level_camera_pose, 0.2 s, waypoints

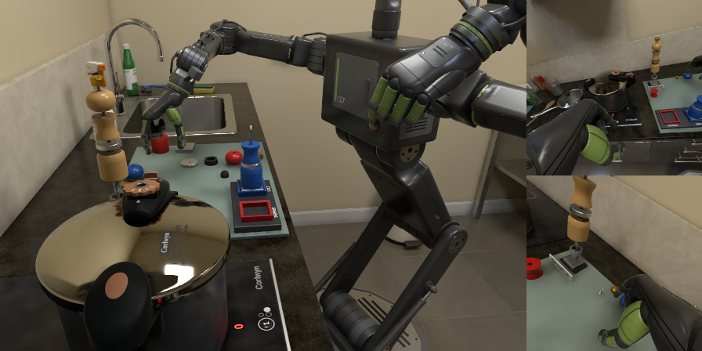R -249 376 932, 10 98 -18, -92 2 -39, 42, tips 15 7 125, 15 86 126, 6 43 74, -10 40 66, -21 39 60. L 182 189 563, -18 92 34, 90 1 44, 14, tips 15 -27 124, 15 -67 126, 6 -43 74, -10 -40 66, -22 -39 60. Base. Camera 487, 0 44 90, 100 0 0
R438594483510598482408502461042t500500500i500500500m500500500r500500500l500500500 L546547391482592534590501544014t500500500i500500500m500500500r500500500l500500500 B500500500

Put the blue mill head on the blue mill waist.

R428597486505599484403501476042t500499500i500501500 Lr500500499
